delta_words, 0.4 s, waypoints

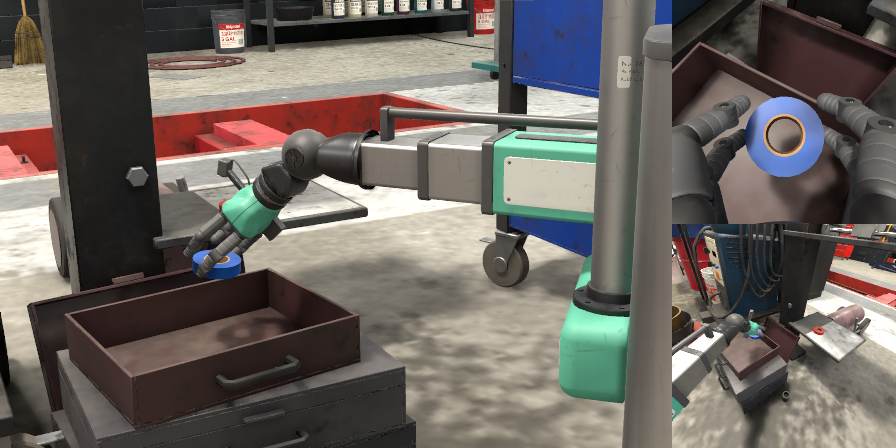R -210 447 1410, -65 69 32, 44 -1 90, 59, tips 19 -38 147, 18 38 147, -18 42 147, -18 -42 147. Camera 827, -1 28 96, 100 3 0

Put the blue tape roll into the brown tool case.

R left 26 down 19 near 61 tipnear 3 ccw 3 tipright 6 open 1t500500500i500500499m500460489r500539489
